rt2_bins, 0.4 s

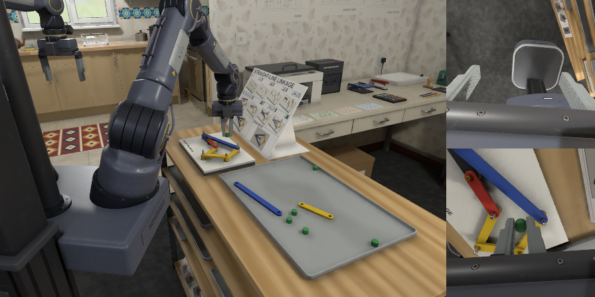R 519 -338 97, 0 0 -100, 18 -98 0, 15. L 402 192 327, 0 0 -100, 0 -100 0, 110. Base. Camera -544 -484 536, 89 14 -42, 14 -99 -2

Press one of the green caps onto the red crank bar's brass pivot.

0 159 179 125 128 128 117 254 128 128 128 128 128 128 0 128 128 128
